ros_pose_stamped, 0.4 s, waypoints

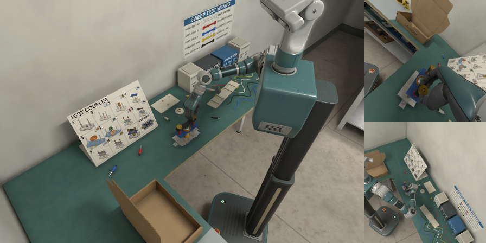R 390 -200 135, -1 0 -100, 38 92 0, 20, tips 13 28 124, 25 62 125, 6 63 125, -10 43 56, -22 42 51. Base. Camera 167 746 1113, 20 -66 -72, -96 -29 0
pose: {position: {x: 0.3904, y: -0.1997, z: 0.1346}, orientation: {x: -0.196, y: -0.981, z: 0.001, w: 0.005}}
gripper: {position: 0.0198}
thumb: {thumb_x: 0.0134, thumb_y: 0.0280, thumb_z: 0.1238}
index: {index_x: 0.0251, index_y: 0.0624, index_z: 0.1250}
middle: {middle_x: 0.0056, middle_y: 0.0632, middle_z: 0.1254}
ring: {ring_x: -0.0102, ring_y: 0.0432, ring_z: 0.0562}
little: {little_x: -0.0218, little_y: 0.0421, little_z: 0.0511}
base: {forward: 0.0000, left: 0.0000, turn_left: 0.000}

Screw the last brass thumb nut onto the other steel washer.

pose: {position: {x: 0.3908, y: -0.1988, z: 0.1342}, orientation: {x: -0.568, y: -0.823, z: -0.004, w: 0.003}}
gripper: {position: 0.0048}
thumb: {thumb_x: 0.0182, thumb_y: 0.0509, thumb_z: 0.1168}
index: {index_x: 0.0227, index_y: 0.0516, index_z: 0.1214}
middle: {middle_x: 0.0054, middle_y: 0.0522, middle_z: 0.1212}
ring: {ring_x: -0.0106, ring_y: 0.0426, ring_z: 0.0558}
little: {little_x: -0.0220, little_y: 0.0420, little_z: 0.0516}
